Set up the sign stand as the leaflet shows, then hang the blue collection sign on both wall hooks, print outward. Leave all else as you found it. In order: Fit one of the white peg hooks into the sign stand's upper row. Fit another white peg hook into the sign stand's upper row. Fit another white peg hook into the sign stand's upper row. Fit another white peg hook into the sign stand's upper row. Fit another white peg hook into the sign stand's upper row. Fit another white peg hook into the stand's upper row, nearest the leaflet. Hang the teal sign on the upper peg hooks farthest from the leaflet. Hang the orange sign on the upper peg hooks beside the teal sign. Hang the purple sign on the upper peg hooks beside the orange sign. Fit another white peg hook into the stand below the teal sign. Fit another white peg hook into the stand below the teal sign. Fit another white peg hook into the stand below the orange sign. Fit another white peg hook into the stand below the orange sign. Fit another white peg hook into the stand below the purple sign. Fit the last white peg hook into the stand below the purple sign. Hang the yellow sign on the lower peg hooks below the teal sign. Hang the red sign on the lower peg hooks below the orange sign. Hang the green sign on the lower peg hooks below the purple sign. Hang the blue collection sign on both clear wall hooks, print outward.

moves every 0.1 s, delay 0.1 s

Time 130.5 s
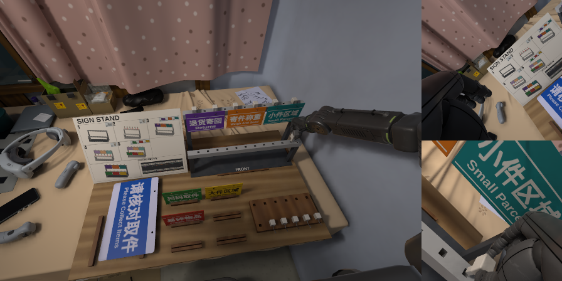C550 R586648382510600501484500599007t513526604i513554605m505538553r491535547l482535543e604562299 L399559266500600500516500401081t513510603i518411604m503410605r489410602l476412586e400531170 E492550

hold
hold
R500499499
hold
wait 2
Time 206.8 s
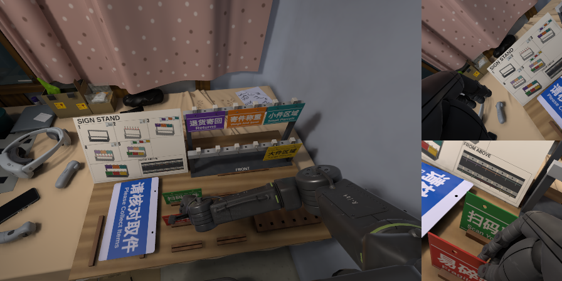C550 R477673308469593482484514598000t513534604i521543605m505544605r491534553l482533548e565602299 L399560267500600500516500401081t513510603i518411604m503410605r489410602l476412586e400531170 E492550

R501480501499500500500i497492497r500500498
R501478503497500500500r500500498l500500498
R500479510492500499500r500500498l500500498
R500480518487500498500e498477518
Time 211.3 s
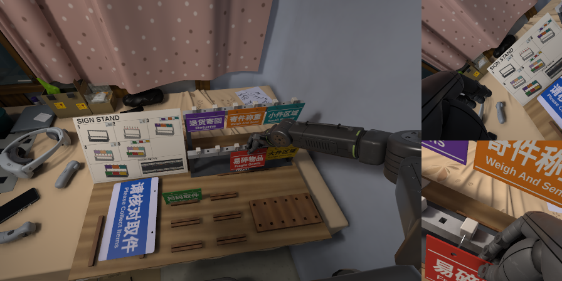C550 R538654365467592479489518598000t513534604i520543606m504544605r492536547l481535543e598574301 L399559266500600500516500401081t513510603i518411604m503410605r489410602l476412586e400531170 E492550

R499503506
R499503505
R500503505
R500502505
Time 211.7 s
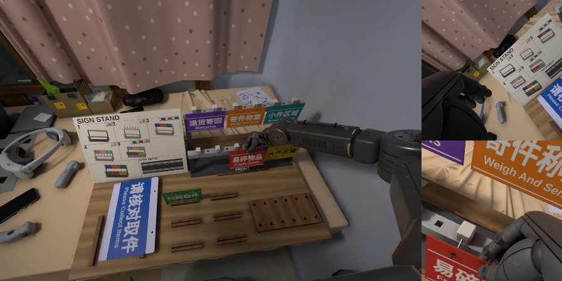C550 R538656367467592479488518598000t513534604i520543606m504544605r492536547l481535543e596575302 L399559266500600500516500401081t513510603i518411604m503410605r489410602l476412586e400531170 E492550

R500501504
hold
hold
hold
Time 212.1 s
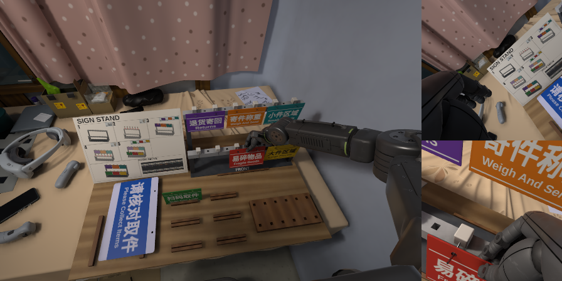C550 R537656369467592479489518598000t513533604i520543606m504543605r492536547l481535543e595576303 L399559266500600500516500401081t513510603i518411604m503410605r489410602l476412586e400531170 E492550

Rt501508498i499495498m500497499
Rt500501500i500499500m500499500
Rt500499500i500501500m500501500
Rt500499500i500502500m500502500
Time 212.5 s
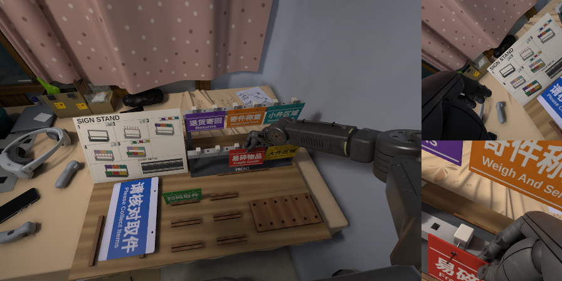C550 R537656369467592479489518598000t512532605i520544606m504543605r492536547l481535543e595576303 L399559267500600500516500401081t513510603i518411604m503410605r489410602l476412586e400531170 E492550

Rt500499499i500503500m500503500
Rt500498499m500504500
Rt500493500i500509500m500510501r500499502l500499502
Rm501512501r500499504
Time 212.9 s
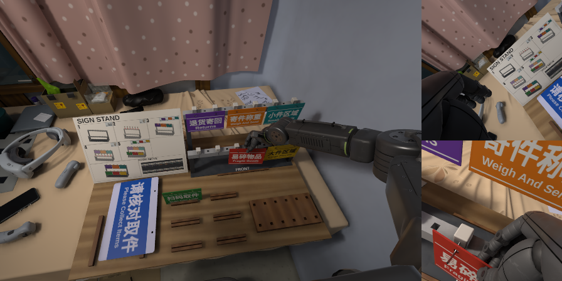C550 R537656369467592479489518598002t512530604i520546606m504544604r492536547l481535543e595576303 L399559267500600500516500401081t513510603i518411604m503410605r489410602l476412586e400531170 E492550

Rt500496500m501513502r500498508l501498505
Ri500504500m501513503r500500507l500500503
Ri500503500m502513504r500499506l500500503
Rm502513504r500500506l500500501
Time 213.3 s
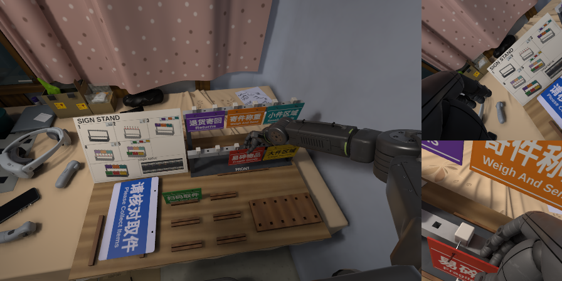C550 R537656369467592479489518598014t512525604i520553605m505550603r492534553l482534547e595576303 L399559267500600500516500401081t513510603i518411604m503410605r489410602l476412586e400531171 E492550

R500498502500500501500i500501500m502514504r500501506l501499502
R500490502i500499500m502515504r499502505l501499502
R500482499m502515504r499502504
R501477488m501508502r500500501
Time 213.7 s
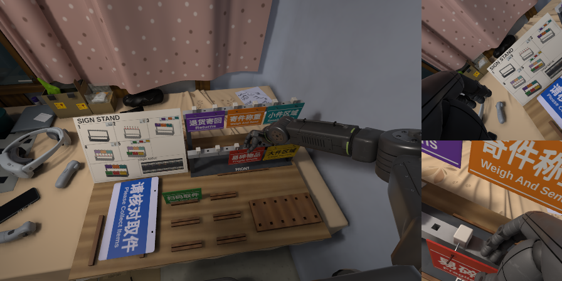C550 R538655369467592480489518598018t512525604i520555605m506556605r492534559l482533549e596575303 L399559267500600500516500401081t513510603i518411604m503410605r489410602l476412586e400531171 E492550

R500478473t500498500i500502500m499496499r500500499e522484488
R494486455i500502500m498492498r500500498
R481496448500499500500r500500498
R462504454m499496499r500500498
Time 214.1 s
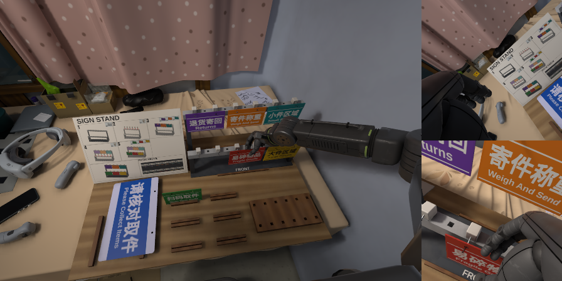C550 R537648358467592480489517598021t512523604i520555605m506558606r491534559l482533550e602571298 L399559266500600500516500401081t513510603i518411604m503410605r489410602l476412586e400531170 E492550

R446508466501498500500m500498500
R436509474r500500498
R434509476e466523516
R434509476501499500500e461523517
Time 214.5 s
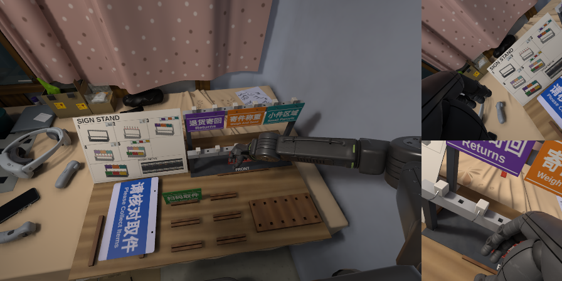C550 R519651346468592480487517598020t512523604i520556605m505556605r491534557l482533550e599576299 L399559267500600500516500401081t513510603i518411604m503410605r489410602l476412586e400531170 E492550

R435509475e457524515
R435508475502498500500e454525513
R436508476e451524511
R437509476e449522508
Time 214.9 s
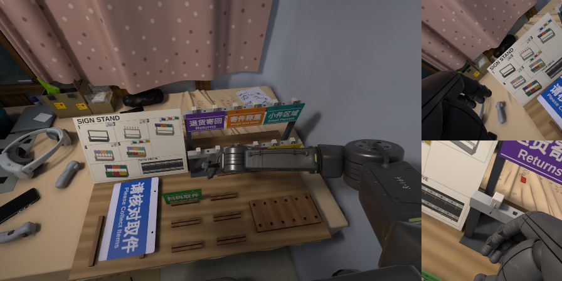C550 R495654337468593481486515598020t512523604i520556605m505556605r491534556l482533550e585585304 L399560266500600500516500401081t513510603i518411604m503410605r489410602l476412586e400531170 E492550

R443512478501499500500e451521504
R454517482e457520500
R468522487e467518496
R483524492
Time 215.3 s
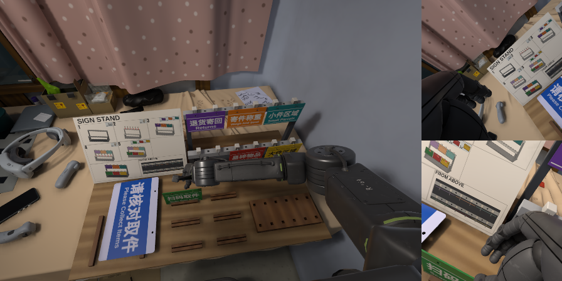C550 R477659330469593481485515598020t512523604i520556605m505556605r491534556l482533550e568592306 L399560266500600500516500401081t513510603i518411604m503410605r489410602l476412586e401531170 E492550

R493521496
R499513498
R501506499
hold
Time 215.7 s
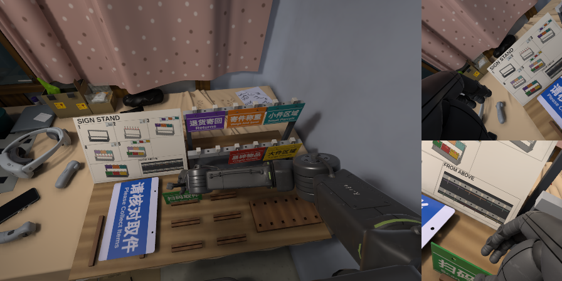C550 R473666329469593481485515598020t512523604i520556605m505556605r491534556l482533550e562597304 L399560266500600500516500401081t513510603i518411604m503410605r489410602l476412586e400531170 E492550

hold
hold
hold
hold
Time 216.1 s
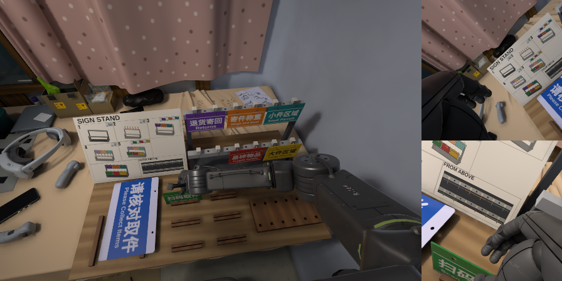C550 R473666329469593481485515598020t512523604i520556605m505556605r491534556l482533550e562597304 L399560266500600500516500401081t513510603i518411604m503410605r489410602l476412586e400531170 E492550

hold
R501505500
R501511500
R501516499
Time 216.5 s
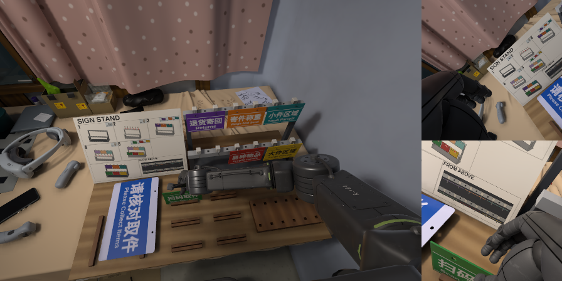C550 R473667329469593481485514598020t512523604i520556605m505556605r491534556l482533550e562597303 L399560266500600500516500401081t513510603i518411604m503410605r489410602l476412586e400531170 E492550

R501516499
R502511499
hold
hold
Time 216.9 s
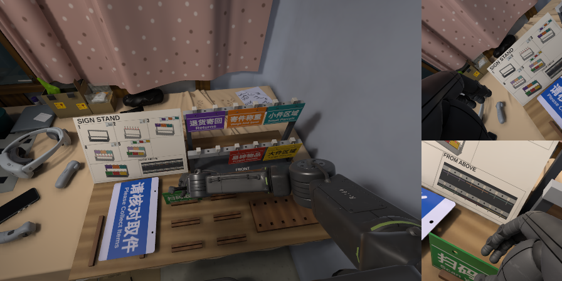C550 R473672329469593481485515598020t512523604i520556605m505556605r491534556l482533550e560600302 L399560266500600500516500401081t513510603i518411604m503410605r489410602l476412586e400531170 E492550

R501500499t500502500i500497500m500497500
Rt500504500i500495500m500495500
Ri500495500m500495500
Rt500504500i500494500m500495500
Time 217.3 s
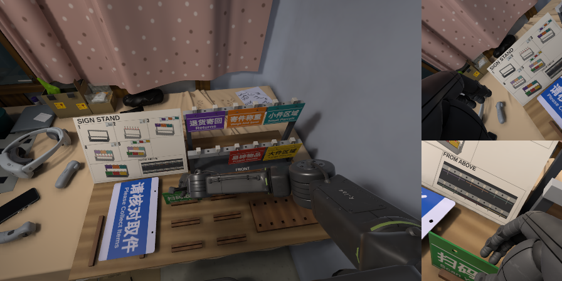C550 R473673329468593481485514598015t512525604i520552606m505552605r491534556l482533550e560600302 L399560266500600500516500401081t513510603i518411604m503410605r489410602l476412586e400531170 E492550

Rt500503500i500494500m500495500
Rt500503500i500494500m500495500
Rt500504501i500494500m500494500
Ri500495500m500495500
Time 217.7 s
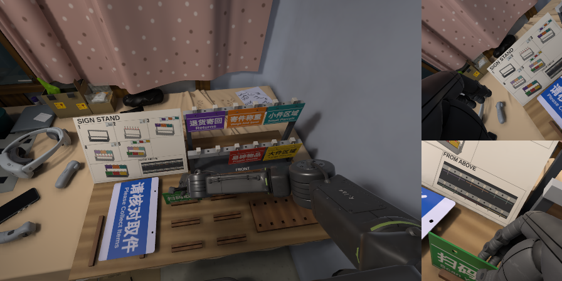C550 R473673329468593481485514598005t512529604i520546606m505546606r491534556l482533550e560600301 L399560267500600500516500401081t513510603i518411604m503410605r489410602l476412586e400531170 E492550

Rt500505500
Ri499497499m500499499
Rt501508497i499496498m500497498r500500499
Rt502513495i498494498m499494497r500500497l500500498
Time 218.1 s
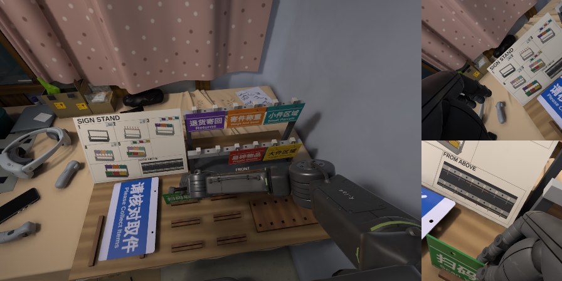C550 R473673329468593481485514598000t512531605i520542606m505543606r491534556l482533550e560600302 L399560267500600500516500401081t513510603i518411604m503410605r489410602l476412586e400531170 E492550

R501498500t502517493i498493497m499492496
R501493500l501500498
R501486500t502517494i498493497r500500498l501500498
R501480500r500500498e505490507
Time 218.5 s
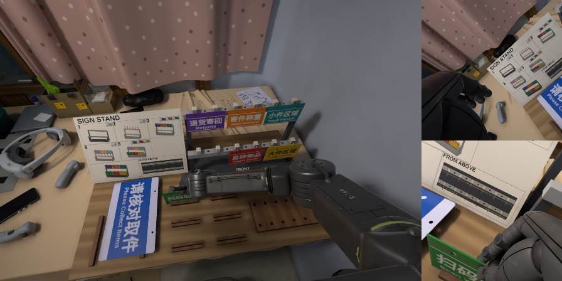C550 R473672329468593481485514598000t512532604i520541605m505542605r491534554l482533548e560600302 L399560266500600500516500401081t513510603i518411604m503410605r489410602l476412586e400531170 E492550

R501476503501499500500r500500498l500500498e504487509
R500474513503500500500e502486510
R501474523505500501500r500500498l500500498e503485510
R515475528
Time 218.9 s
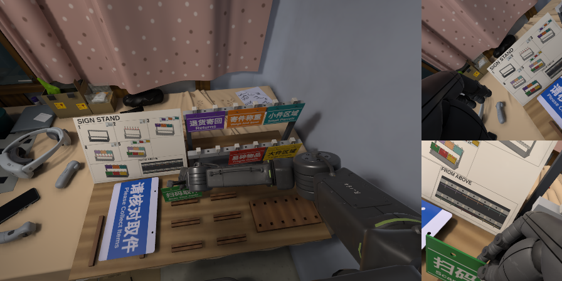C550 R473663332468593483485512598000t512532605i520542605m505542605r492534551l482533546e562596304 L399560267500600500516500401081t513510603i518411604m503410605r489410602l476412586e400531170 E492550

R533478527501500500500
R549483522497500500500r500501498l500501499
R557488517495500500500e544478500
R553492515494500500500e538478499
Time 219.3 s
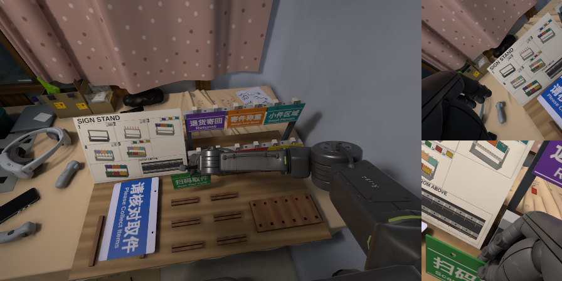C550 R485656341468593484485512598000t512532605i520542605m505542605r492534549l482534544e570590307 L399560266500600500516500401081t513510603i518411604m503410605r489410602l476412586e401531170 E492550

R544494516495500499500
R530496520r500501499l500501499
R519497523
R509498524499500500500
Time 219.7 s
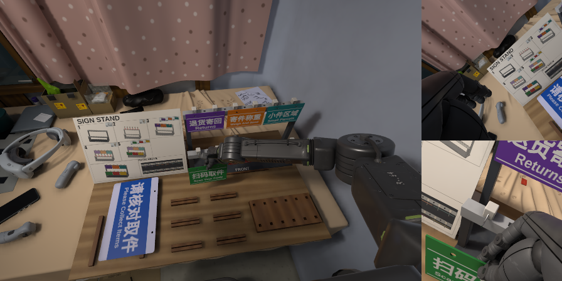C550 R497655347469593479485517597000t512532605i520542605m505542605r492535548l482534544e581583307 L399560266500600500516500401081t513510603i518411604m503410605r489410602l476412586e400531170 E492550

R503498521
R500499513
hold
R501499501
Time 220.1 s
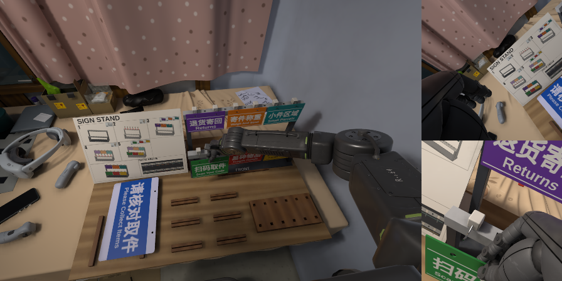C550 R499655355469592478485518597000t512532605i520542605m505542605r492535548l482535543e579582308 L399560266500600500516500401081t513510603i518411604m503410605r489410602l476412586e400531170 E492550

hold
hold
hold
R500500501
R500500504500501499500
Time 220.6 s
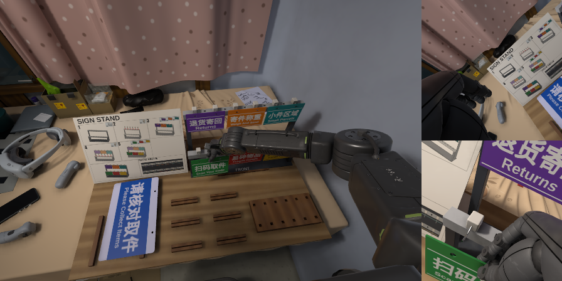C550 R499654355469593478485518597000t512532605i520542605m505542605r492535548l482535543e579582308 L399560266500600500516500401081t513510603i518411604m503410605r489410602l476412586e400531170 E492550

R499500505500502499500
R499499506501503498500
R499499506
R500499505501502499500
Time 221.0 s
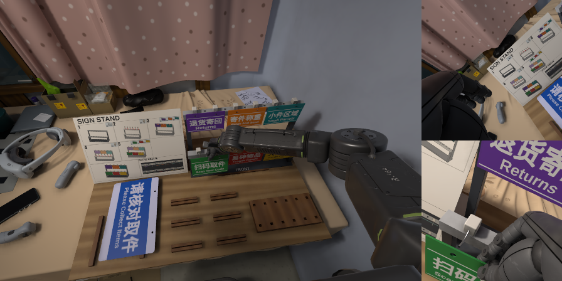C550 R499655357470593479487518598000t512532605i520542605m505542605r492535548l482535543e577582309 L399560266500600500516500401081t513510603i518411604m503410605r489410602l476412586e400531170 E492550

R500500505
R500501505
R500502505
R500503505
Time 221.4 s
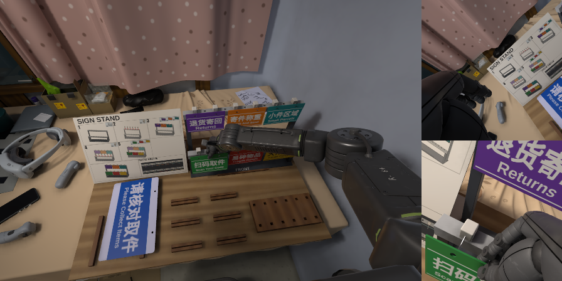C550 R498655359470593480489517598000t512532605i520542605m505542605r492535548l482535543e576582309 L399560266500600500516500401081t513510603i518411604m503410605r489410602l476412586e400531170 E492550

R501503505
R500503505
R500502505
R500501505
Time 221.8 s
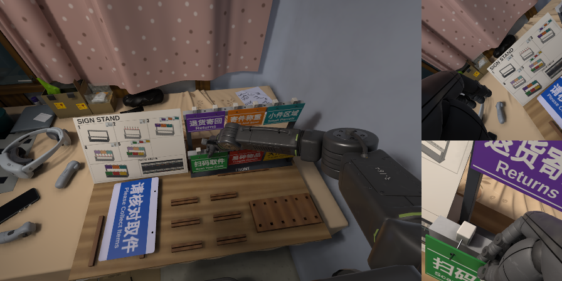C550 R498656361470593480489517598000t512532605i520542605m505542605r492535548l482535543e574583310 L399560266500600500516500401081t513510603i518411604m503410605r489410602l476412586e400531170 E492550

hold
R501500501
hold
hold
hold
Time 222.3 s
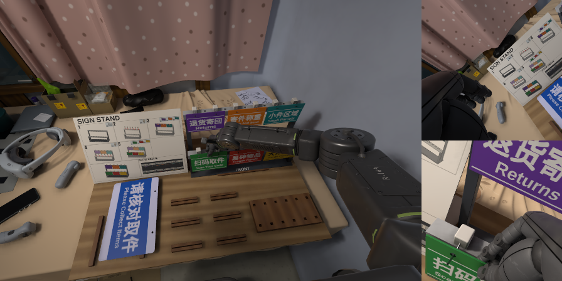C550 R498656363470593480489517598000t512532605i520542605m505542605r492535548l482535543e573583310 L399560266500600500516500401081t513510603i518411604m503410605r489410602l476412586e400531170 E492550

hold
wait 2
R502501499t501511496i498494498m500495498r500501499
Rt500503499i500498499m500499499r500500499
Rt500499500i500501500m500501500r500499500
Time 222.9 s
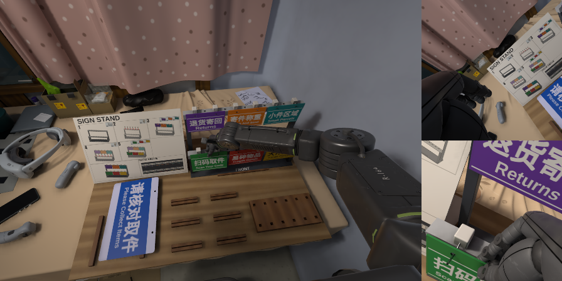C550 R498657363470593480489517598000t512532605i520542605m505542605r492536548l482535543e573583310 L399560266500600500516500401081t513510603i518411604m503410605r489410602l476412586e400531170 E492550

R501500499t500499500i500502500m500502500r500499501
Rt500499499i501507501m500503500
Rt500499499m500504500
Rt501495500i502511500m500509501r500500501l500500501
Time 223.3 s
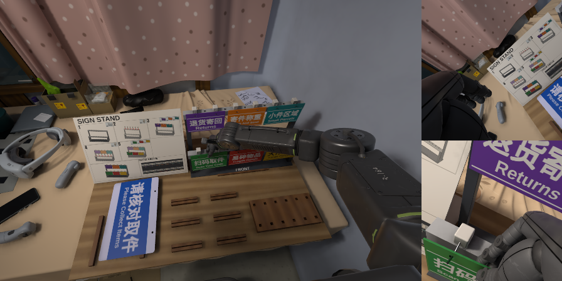C550 R498657363470593480489517598001t512529605i520542605m505543604r492535548l482535543e573583310 L399560266500600500516500401081t513510603i518411604m503410605r489410602l476412586e400531170 E492550

Rt501494500i500511500m500513501r500500502l500499503
Rt501496500i500511500m500514502r500499506l500499502
Rt500499500i499509500m500515503r500499505l501498504
Rt500501500i500508500m500514503l500500503
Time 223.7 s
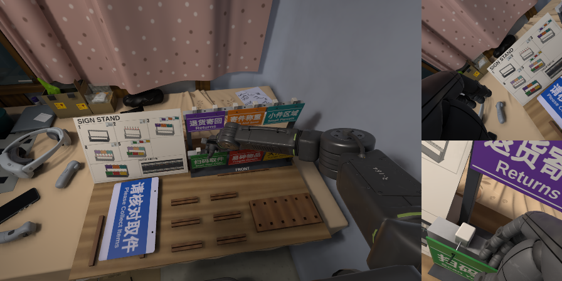C550 R498657363470593480489517598012t513524605i520550605m505548602r492534552l482534545e573583310 L399560267500600500516500401081t513510603i518411604m503410605r489410602l476412586e400531171 E492550

Ri500507500m501514504r500500504
R501499504i500506500m501515504r500500504l500500501
R501493504i500505501l501499502e501493503
R501486502m501516505r499501503
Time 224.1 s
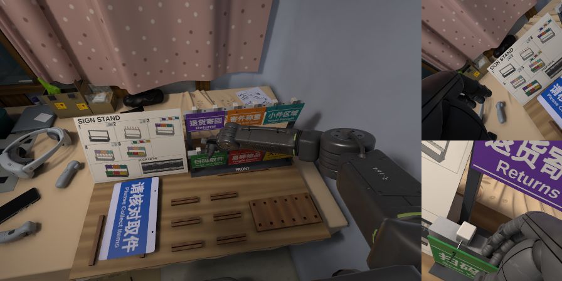C550 R498656362470593480489517598015t513525605i519556604m505550603r492533556l482534548e573583311 L399560267500600500516500401081t513510603i518411604m503410605r489410602l476412586e400531171 E492550

R502477497i501500501m501517505r499501501
R503476485t500498500i500498500m500501500r500500499
R504481467m500492498
R505489452i500498500m500491498r500500498
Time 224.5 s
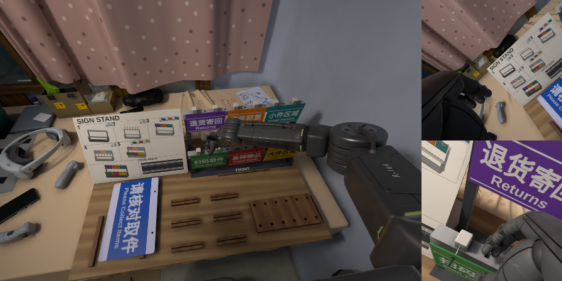C550 R499650360470593480489517598024t513525605i520557605m506565607r491534557l482533550e576579310 L399560266500600500516500401081t513510603i518411604m503410605r489410602l476412586e400531170 E492550

R502494442m500494499e523502489
R497496439e517505490
R492496438e511506492
R489495438m500499500
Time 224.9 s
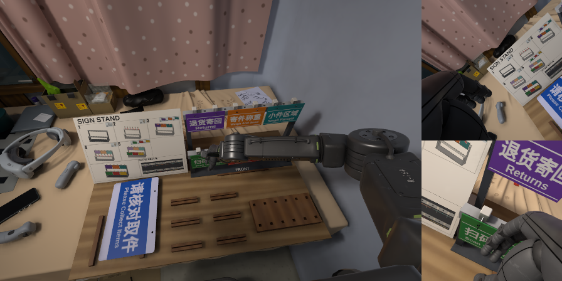C550 R499647343470594481489516598020t513523605i520556605m506556606r491534556l482533550e584580307 L399560266500600500516500401081t513510603i518411604m503410605r489410602l476412586e400531170 E492550

R488494438
R488494438
R488494442e494514496
R489495448e491513498
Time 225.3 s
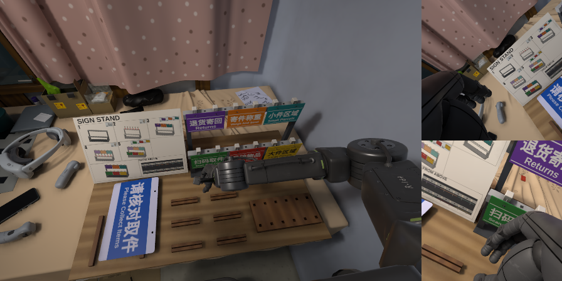C550 R495645319470593481489517598020t513523605i520555605m506556605r491534556l482533550e586584304 L399560266500600500516500401081t513510603i518411604m503410605r489410602l476412586e400531170 E492550

R492496459e491510499
R495498472
R497498484
hold
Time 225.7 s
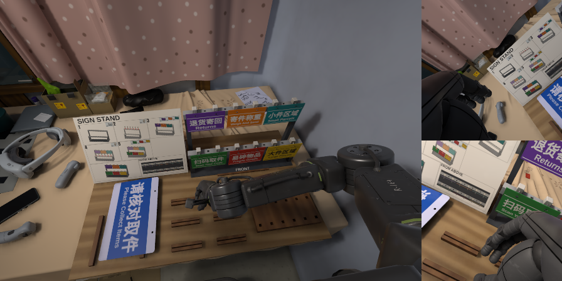C550 R493644307470593481489517598020t513523605i520555605m506555605r491534556l482533550e583588304 L399560267500600500516500401081t513510603i518411604m503410605r489410602l476412586e400531171 E492550

hold
hold
R501500499
hold
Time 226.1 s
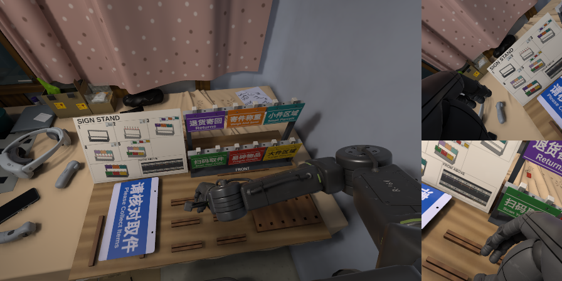C550 R492644305470593480489517598020t513523605i520555605m506555605r491534556l482533550e582589303 L399560267500600500516500401081t513510603i518411604m503410605r489410602l476412586e400531170 E492550

Rt500499500i500502501m500501500
Rt500491501i500511502m500506501r500499504l500500501
Rt500482502i499520502m499516502r499502524l501498513
Rt500472500i498528499m498528501r498526544l499510534
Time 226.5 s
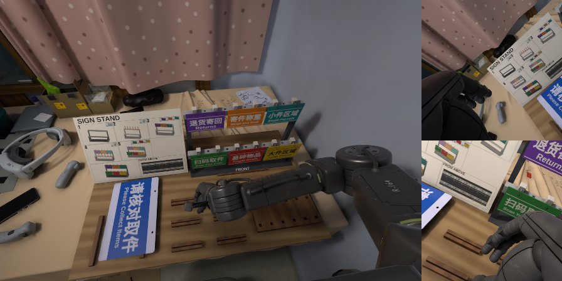C550 R492644305470593480489517598024t512521605i520559607m506557606r491534556l482533550e582589303 L399560267500600500516500401081t513510603i518411604m503410605r489410602l476412586e400531170 E492550

Rt501477498r497547541l495537539
Rt500483497i498514497r499554522l493554523
Rm499509498l495541506
Rr501513499l499522496
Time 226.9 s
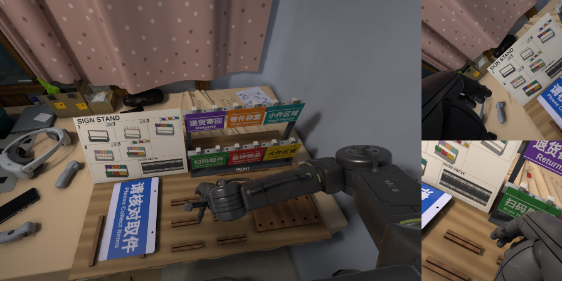C550 R492644305470593480489517598081t513492604i518587605m504584607r489580604l477573591e582589303 L399560267500600500516500401081t513510603i518411604m503410605r489410602l476412586e400531170 E492550

Rr500505499l500508497
Rl500506497
B499502500
B498506499
